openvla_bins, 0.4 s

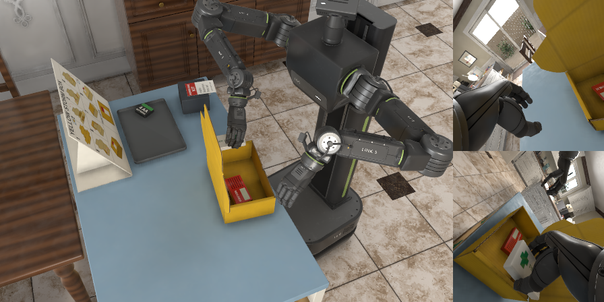R 26 -40 1504, -28 72 63, 19 69 -70, 53, tips 10 6 104, 18 70 106, 3 72 105, -10 68 102, -23 67 91. L 174 126 1274, -8 71 70, 78 -39 48, 36, tips 12 -15 105, 18 -64 105, 3 -63 105, -10 -64 102, -23 -66 92. Base. Camera 2046, -1 -67 -74

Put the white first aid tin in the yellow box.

144 191 98 128 128 128 120 128 128 128 128 128 128 128 128 128 128 128 128 128 128 128 128 128 128 128 128 128 114 128 128 128 128 128 128 128 128 128 128 128 128 128 128 128 128 128 128
